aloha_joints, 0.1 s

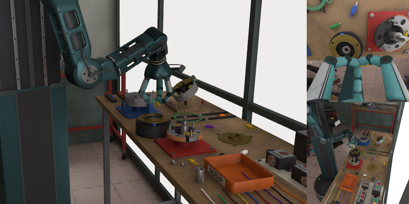R joints -82 8 108 26 -86 140, 90 388 125, 2 0 -100, 59 -80 1, 6, tips 0 -5 136, 9 5 137, -16 9 137. Torso joints 811. Base. Camera 1032 -524 480, -70 66 -26, 68 73 2
[-1.425, 0.144, 1.880, 0.458, -1.498, 2.447, 0.04, 0.000, -0.005, 0.136, 0.009, 0.005, 0.137, -0.016, 0.009, 0.137, 0.811, 0.000, 0.000, 0.000]

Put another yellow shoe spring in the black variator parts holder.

[-1.521, 0.191, 1.814, 0.565, -1.573, 2.277, 0.00, 0.000, -0.002, 0.134, 0.003, 0.002, 0.132, -0.009, 0.005, 0.133, 0.811, 0.000, 0.000, 0.000]
